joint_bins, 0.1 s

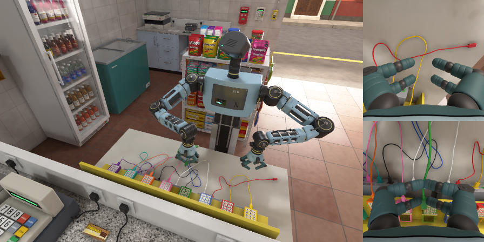R joints 60 36 -65 104 68 -101 -34, 454 -131 189, -1 0 -100, -8 100 0, 0, tips 19 -5 108, 19 6 108, -19 11 107, -19 -11 107. L joints 52 68 -79 135 63 -83 -2, 315 211 125, 0 0 -100, -34 94 0, 27, tips 19 22 109, 19 -22 109, -19 -22 109, -19 22 109. Torso joints 784. Base. Camera 1133 87 1013, -75 -28 -61, -35 94 0

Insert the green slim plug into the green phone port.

127 118 125 109 123 136 121 0 128 128 128 128 128 128 128 128 128 128 128 128 128 128 128 128 128 128 128 62 128 128 128 128 128 128 128 128 128 128 128 128 128 128 128 128
